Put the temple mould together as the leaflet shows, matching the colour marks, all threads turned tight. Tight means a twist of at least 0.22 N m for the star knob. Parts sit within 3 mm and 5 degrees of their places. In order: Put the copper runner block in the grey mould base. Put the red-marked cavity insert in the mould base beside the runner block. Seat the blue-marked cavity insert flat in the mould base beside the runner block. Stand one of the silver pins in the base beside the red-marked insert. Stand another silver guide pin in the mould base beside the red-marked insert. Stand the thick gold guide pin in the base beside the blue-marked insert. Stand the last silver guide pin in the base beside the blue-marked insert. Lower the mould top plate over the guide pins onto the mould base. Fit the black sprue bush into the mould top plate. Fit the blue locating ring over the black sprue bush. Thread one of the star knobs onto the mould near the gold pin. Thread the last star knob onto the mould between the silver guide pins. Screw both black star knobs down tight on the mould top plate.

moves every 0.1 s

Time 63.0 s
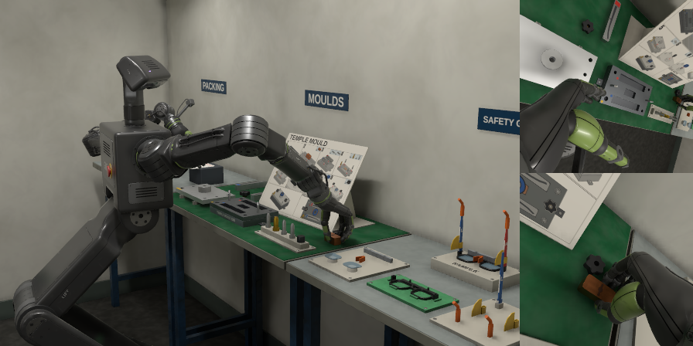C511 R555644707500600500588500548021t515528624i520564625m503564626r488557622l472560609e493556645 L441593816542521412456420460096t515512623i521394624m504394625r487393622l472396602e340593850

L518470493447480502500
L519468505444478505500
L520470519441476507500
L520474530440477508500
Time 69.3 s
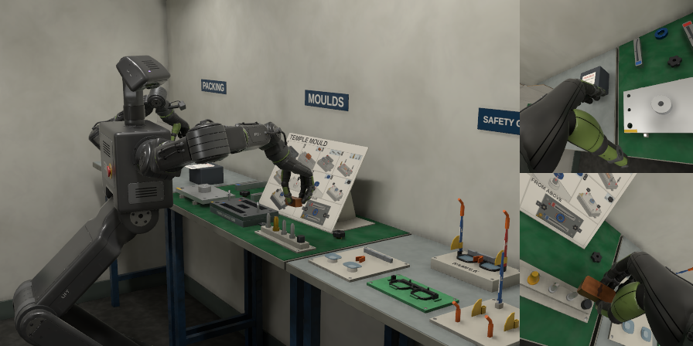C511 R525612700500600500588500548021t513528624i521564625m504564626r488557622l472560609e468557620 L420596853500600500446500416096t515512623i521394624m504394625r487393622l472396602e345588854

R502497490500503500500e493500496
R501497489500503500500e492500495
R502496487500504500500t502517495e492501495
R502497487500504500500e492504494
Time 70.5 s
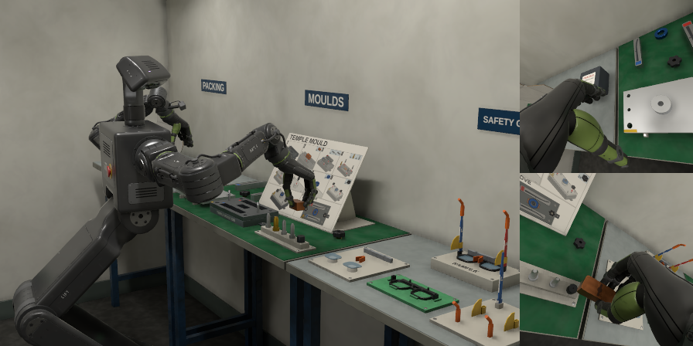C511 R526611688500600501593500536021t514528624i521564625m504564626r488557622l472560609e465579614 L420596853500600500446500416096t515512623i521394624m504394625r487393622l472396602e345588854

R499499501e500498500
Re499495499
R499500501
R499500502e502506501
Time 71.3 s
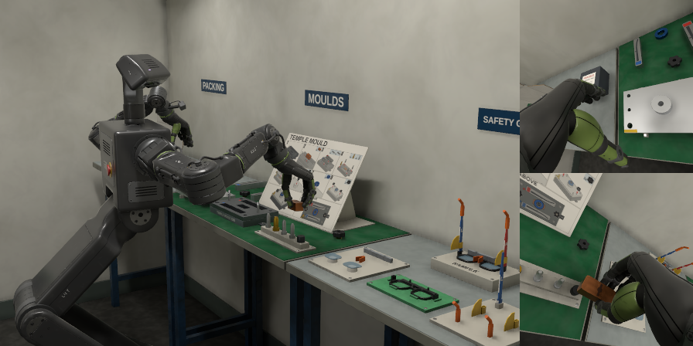C511 R525612691500600500593500538021t514528624i521564625m504564626r488557622l472560609e466580615 L420596853500600500446500416096t515512623i521394624m504394625r487393622l472396602e345588854

R499497510500497500500e507501504 Le500500501
R499497510501497500500e508501503
R499496510501497500500e507499504 Le500500501
R499496510500496501500e507498504 Le500500501
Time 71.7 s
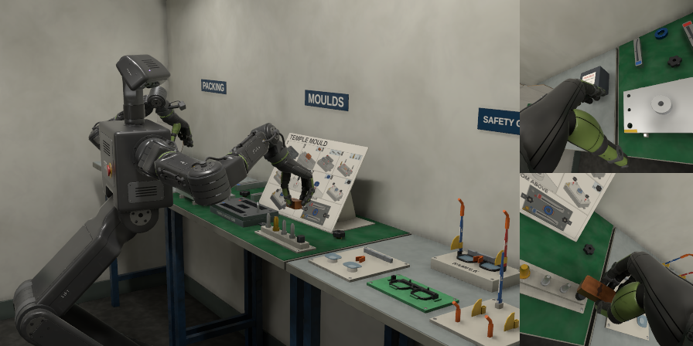C511 R524612695500600500591500542021t514528624i521564625m504564626r488557622l472560609e469580617 L420596853500600500446500416096t515512623i521394624m504394625r487393622l472396602e346588854

R500494509500496500500e508498504
R500494509500497500500e505496503 Le500500501
R500494508501497500500e505496503
R500493507501497500500e503496503
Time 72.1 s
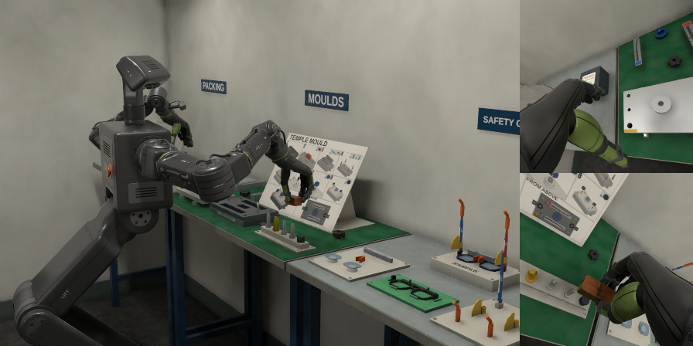C511 R524610699500600500588500547021t514528624i521564625m504564626r488557622l472560609e472579619 L420596853500600500446500416096t515512623i521394624m504394625r487393622l472396602e346588854

R500494506500497500500e503494502 Le499499500
R500494506500497499500e503495503
R500494505500498500500e502496502
R500495504500498500500e502495502
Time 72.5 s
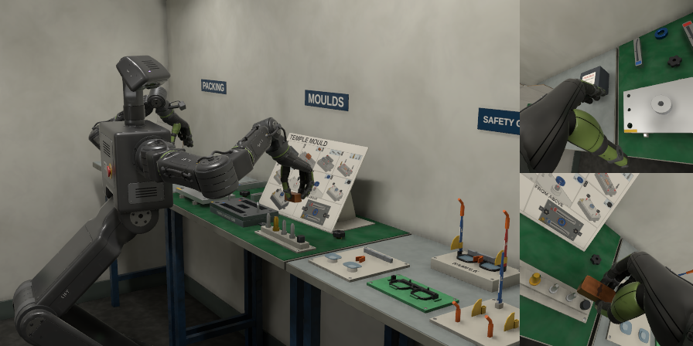C511 R524608701500600500586500551021t514528624i521564625m504564626r488557622l472560609e474577620 L420596853500600500446500416096t515512623i521394624m504394625r487393622l472396602e345588854

R500495503500498500500e501496501
R500496502e501497501
R500496501e500497500
R500496501500499500500e500496501
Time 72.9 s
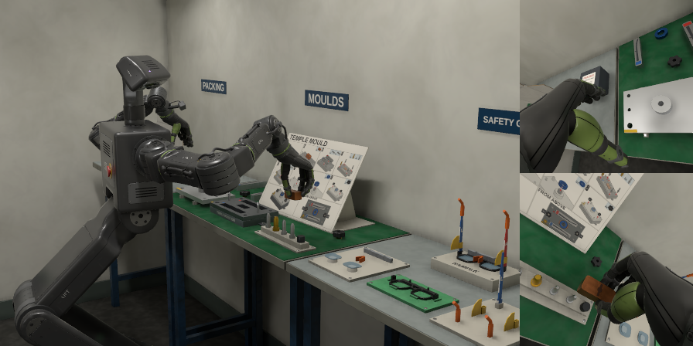C511 R524607702500600500585500552021t514528624i521564625m504564626r488557622l472560609e474575620 L420596853500600500446500416096t515512623i521394624m504394625r487393622l472396602e345588854

R500496501
hold
hold
hold
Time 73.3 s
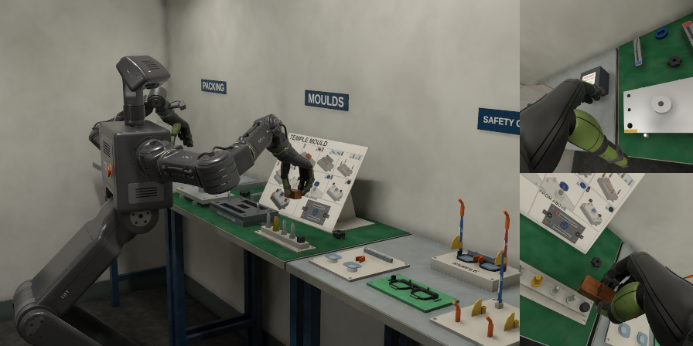C511 R524606702500600500585500553021t514528624i521564625m504564626r488557622l472560609e474575620 L420596853500600500446500416096t515512623i521394624m504394625r487393622l472396602e346588854

R497492506 L516505499500511500500t500491501i500509501m500509500r500510500l500507504
R493486514501500500500 L534511498499522500500t500489501i500512501m500512500r500512500l500509505
R487488529 L547516499499529500500t500487501i500514501m500512500r500512500l501509504
R481493542501500501500 L554518498500534500500t500488500i500511500m500512500r500512500l501510504
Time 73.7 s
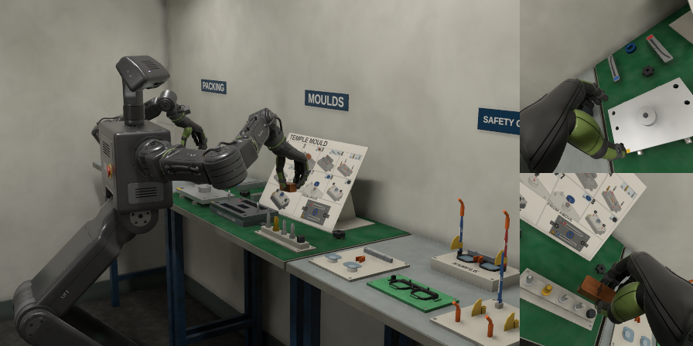C511 R520602711500600501585500553021t514528624i521564625m504564626r488557622l472560609e479572624 L436601853499600500420499439078t515500624i521408626m504406625r488406622l472405607e348585856

R477497550 L557519498500537500500t500488500i500512500m500512500r500512500l500508503
R476501552501500500500t502517496i500490497m501492498e532483537 L557519498499537499500t500488500i500511500m500512500r500512500l500515502
R476507552502500500500e530483542 L557519498499536499500t500488500i500511500m500512500r500512500l500513501
R476511551 L557519497499537498500t500496500i500502500m500501500r500506500l500506499
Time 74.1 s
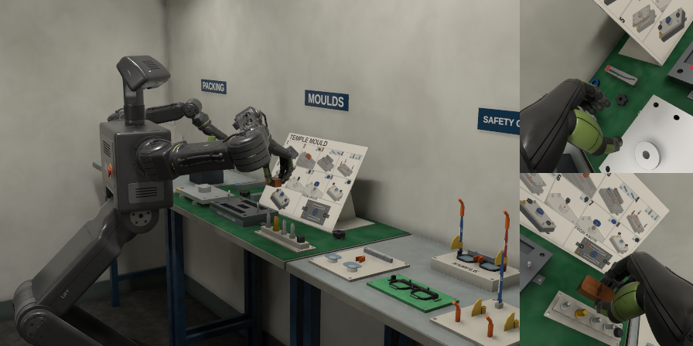C511 R509605734499600502585500553021t515528625i521564625m504564626r488557622l472560609e492565640 L461610852498600500400498491049t515485624i521422626m504421625r488421622l473421610e362576861

R476515550502500501500 L557519497499537498500t501481497i500509499m500505499r500505500l500502499e552480509
R476518549 L557518498500536499500t500498500i500503500m500504500r500503500l500502500e560481505
R476519549502500500500 L557518498500536499500t500498500m500505500l500502500
R476519548502500500500 L556519497500536498500t500496500i500504500m500502500
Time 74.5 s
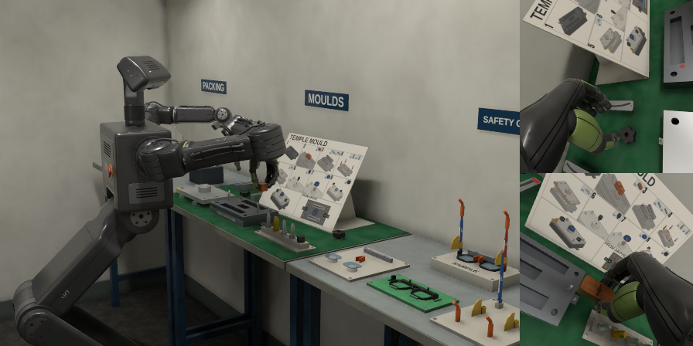C511 R498613757498600504584499554021t515528625i521564625m504564626r488557622l472560609e503563665 L486618852498600500411498545040t515480624i521426626m504425625r488425622l472423609e388568864

R477517545502500501500 L551521497499535498500t500502500i500500499m500501500
R478518542502500501500 L544523497500533499500i500499500
R480521539502500500500e503510550 L532524496500527498500i500498500
R481525537502500500500e500513547 L519524496500520498500
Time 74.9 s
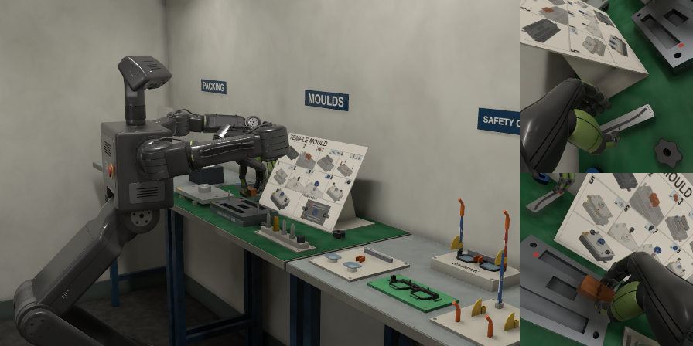C511 R489623776497600506584499554021t515528625i521564625m504564626r488557622l472560609e507567689 L504629851499600499439500579040t515480624i521426625m504425625r488425622l472423609e417575857

R484525528e498515537 L508517498500511499500
R490523516e499515521 L502506499
R496514505502500500500e499509508 L500499499
R499504500e500505501 L500498499501500500500
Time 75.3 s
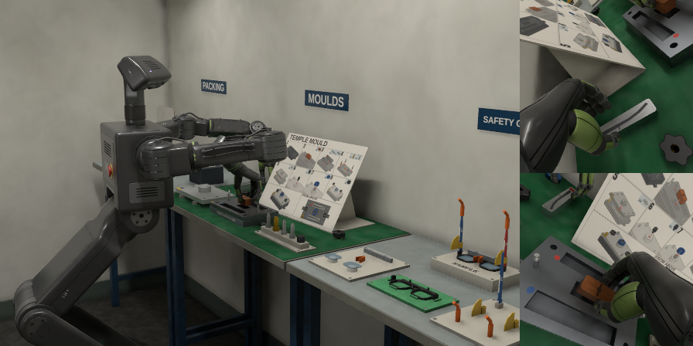C511 R485632782497600507584499554021t515528625i521564625m504564626r488557622l472560609e506572700 L505633851500600499444500583040t515481624i521426625m504425625r488425622l472423609e423578855

Re500503500
L499498499
hold
hold
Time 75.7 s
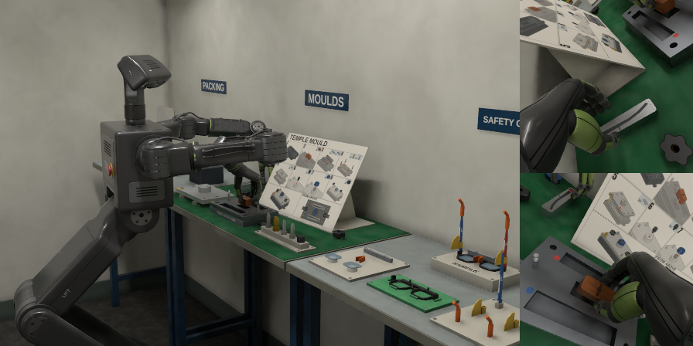C511 R485632782497600507584499554021t515528625i521564625m504564626r488557622l472560609e506573700 L505633851499600500444500583040t515481624i521426625m504425625r488425622l472423609e423578855

R498499499501500498500
R497500499502500495500
R496501500503499494500
R495501500504498494500
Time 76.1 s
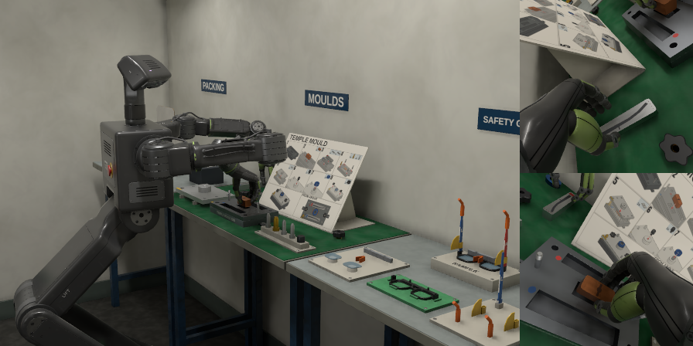C511 R484633783504599511583491554021t515528625i521564625m504564626r488557622l472560609e506574702 L505633851499600500444500583040t515481624i521426625m504425625r488425622l472423609e423578855

R497502499503499495500
R498502499
R499502499
R498500498
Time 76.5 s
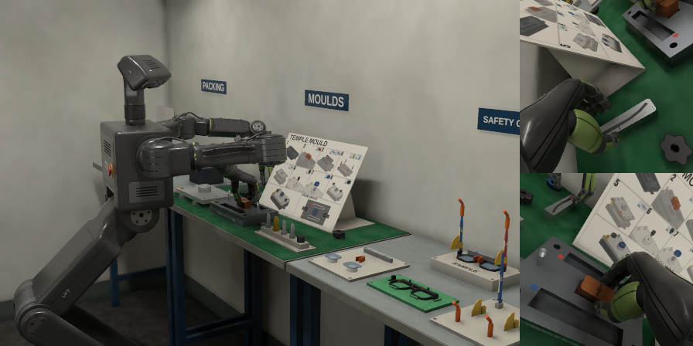C511 R483635783507599513583487554021t515528625i521564625m504564626r488557622l472560609e506575703 L505633851499600500444500583040t515481624i521426625m504425625r488425622l472423609e423578855

R498499498499500501500
R499499499498500503500
R500500500497500505500e500497499
R501500500497500506500
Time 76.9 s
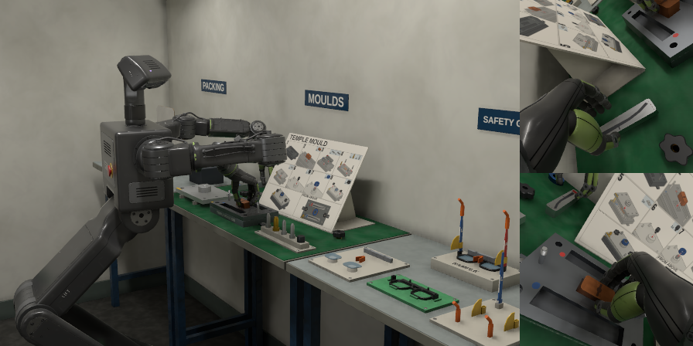C511 R483635783503600509583493555021t515528625i521564625m504564626r488557622l472560609e506575703 L505633851499600500444500583040t515481624i521426625m504425625r488425622l472423609e423578855

R502501500497500505500
R501502499498500504500
R500503499
R500505499499500501500
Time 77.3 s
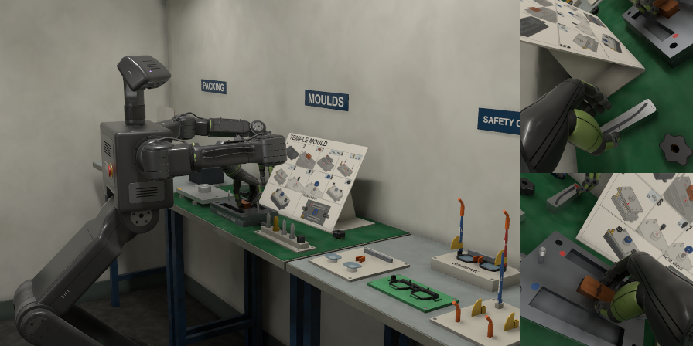C511 R484636783497600506584499555021t515527625i521563625m504563626r488557622l472560609e506575702 L505633851499600500444500583040t515481624i521426625m504425625r488425622l472423609e423578855

hold
R499498498500500501500
hold
R499499499501500500500
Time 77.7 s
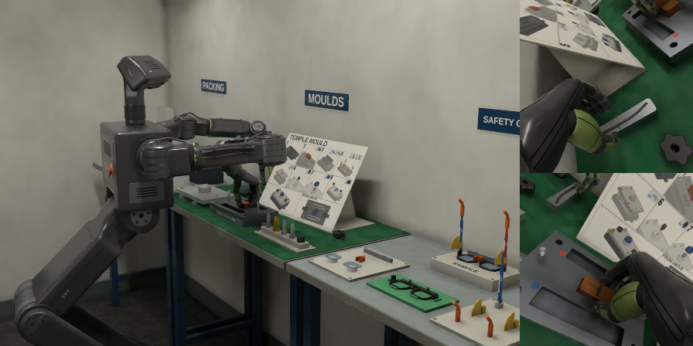C511 R484636783497600506584500555021t515527625i521563625m504563626r488557622l472560609e506575702 L505633851499600499444500583040t515481624i521426625m504425625r488425622l472423609e423578855

Rt502519494
hold
hold
hold
R499501498
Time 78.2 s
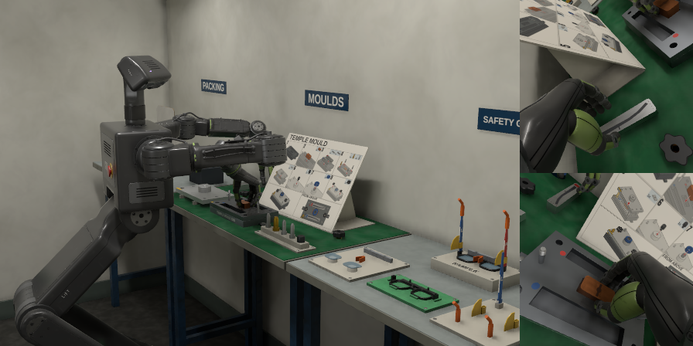C511 R484636783497600506584499555021t515528625i521563625m504563626r488557622l472560609e506575702 L505633851499600500444500583040t515481624i521426625m504425625r488425622l472423609e423578855

R499502498
R499503498
R499503498499500501500
hold
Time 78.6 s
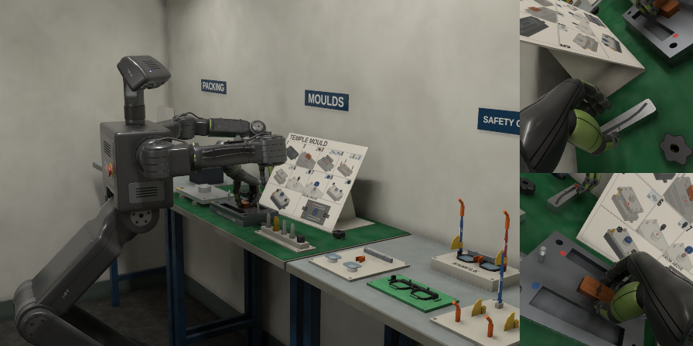C511 R484636783497600506583499555021t515528625i521563625m504563626r488557622l472560609e506575702 L505633851499600500444500583040t515481624i521426625m504425625r488425622l472423609e423578855

R500498499500500500500
R499498498
hold
hold
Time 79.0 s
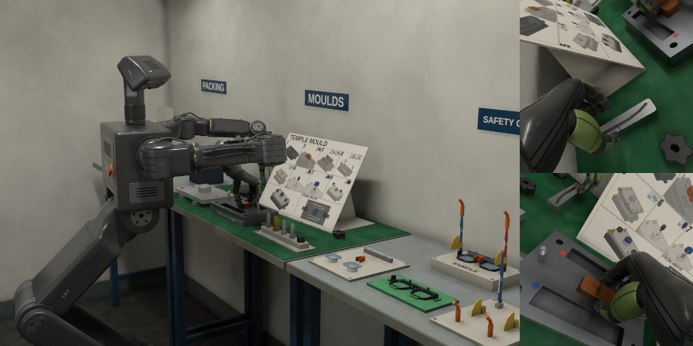C511 R484636783498600506583499555021t515528625i521564625m505563626r488557622l472560609e506575702 L505633851499600500444500583040t515481624i521426625m504425625r488425622l472423609e423578855

hold
hold
R500500499500500501500t500511497i500494498m500496498
Rt500502500i500499500m500499500
Rt500498500i500502500m500502500r500502500l500502500
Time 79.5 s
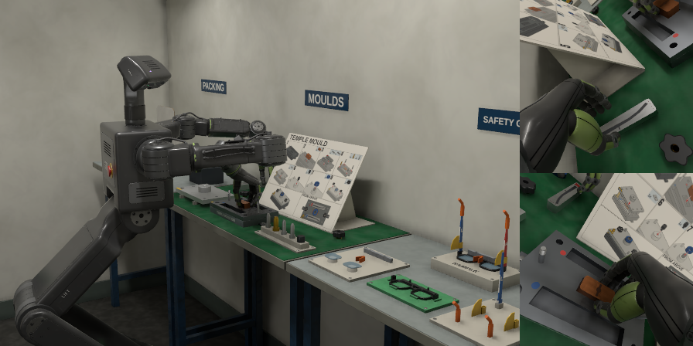C511 R484636783497600506583499555022t515527625i521564625m504564626r488557622l472560609e506575702 L505633851499600500444500583040t515481624i521426625m504425625r488425622l472423609e423578855

R499499498t500497500i500504500m500504501r500504500l500504500
Rt500495499i500507500m500509500r500510500l500509500
Rm500508500r500513500l500509500
Rt500499499i500503500m500507499r500510500l500509500
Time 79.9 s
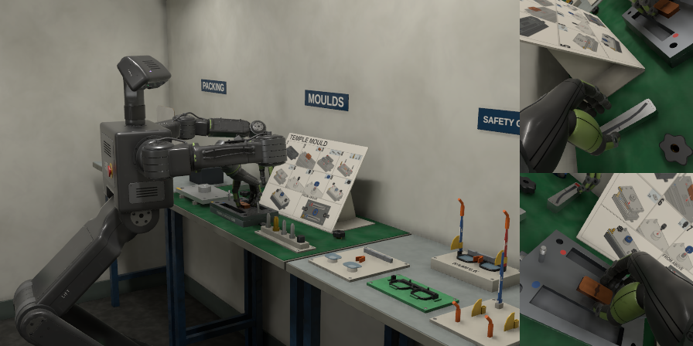C511 R483636783497600506583500555033t515522624i521570625m504570626r488566622l472568609e506575702 L505633851499600500444500583040t515481624i521426625m504425625r488425622l472423609e423578855

Rt500501500
R501495498m499501500 L499502499
R502485495m500498500 L498510500500500499500
R506475488500498500500m500497500 L498515500
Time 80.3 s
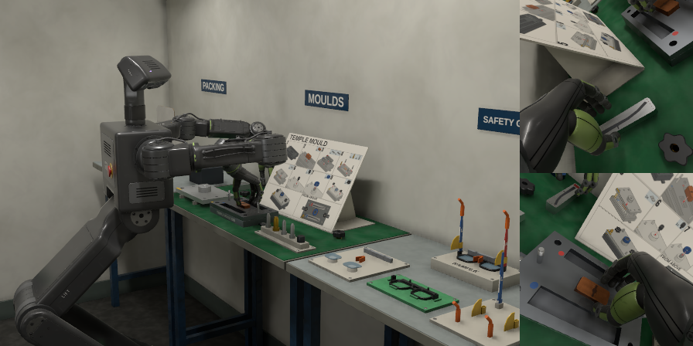C511 R484634782497600506583500555034t515523624i521571625m504573625r488571622l472573609e506574700 L505635851500600499444500583040t515481624i521426625m504425625r488425622l472423609e423579855

R514466478499496500500 L499516499
R521462468499494499500 L500512498t500491500i500509500m500509500r500510500l500510500
R524461462499493499500e497479447 L500505498t500489500i500512500m500512500r500512500l500512500
R526465459499493500500e493483442 Lt500489500i500512500m500512500r500512500l500512500
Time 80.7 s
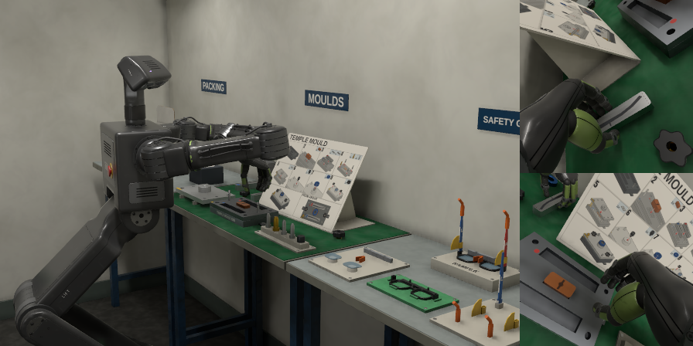C511 R493618770497600504579499562033t515523624i521571625m504571625r488571622l472573609e506566681 L505641851500600499444500583027t515475624i521433625m504432625r488432622l472431609e423582855

R529472456499493500500 Lt500492500i500502500m500505500r500506500l500505500
R531481453499493499500 L498499500t500497499i500502499m500500499r500502499l500503500
R531490452498493499500 Lt501488496i500506497m500502498r500503499
R531497451498494500500 Lt502481493i499511496m500505497r500505498
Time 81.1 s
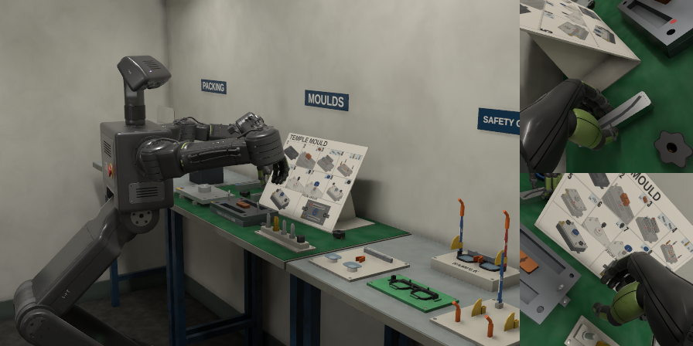C511 R507609750498600503572500570033t515523624i521571625m504570625r488571622l472573609e501566655 L505641851500600500444500583022t515472624i521434625m504434625r487435622l472437609e423582855

R532500450499494500500e475512450 Lr501504499
R533501451499493499500e474511456 Lt501481494i499513497m500507498l500502500
R531500452498493499500e476511465
R527502458498494500500e480508474
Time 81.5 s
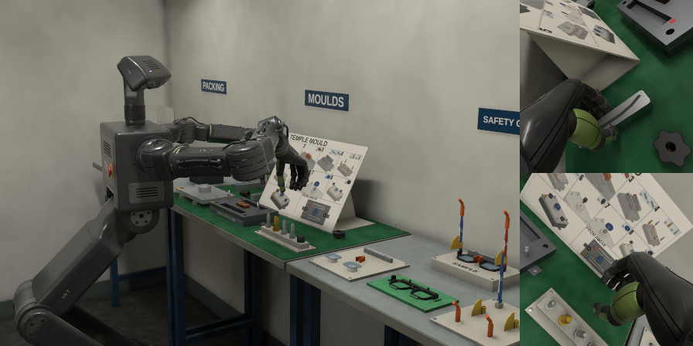C511 R522610729498600501565500576033t515523624i521571625m504570625r488571622l472573609e490571635 L505641851500600500444500583021t516471624i520435625m504435625r488436622l472438609e423582855

R520504469499496500500 Lr500503499
R512504481499497499500
R505502491
L500499499500500499500
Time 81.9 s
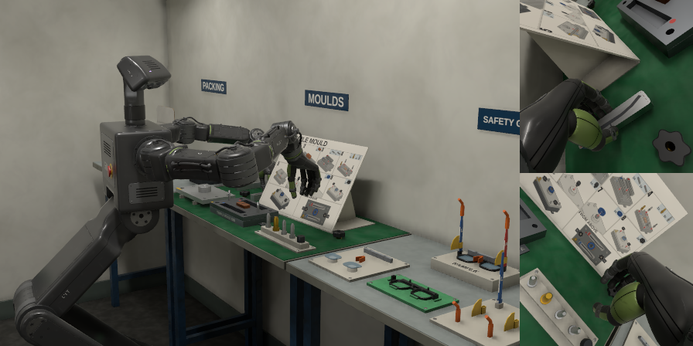C511 R528612719499600500561501579033t515523624i521571625m504570625r488571622l472573609e485573630 L505641851500600500444500583021t516472624i520436625m504436625r488437622l472439609e423582855

hold
hold
hold
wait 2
R498499500
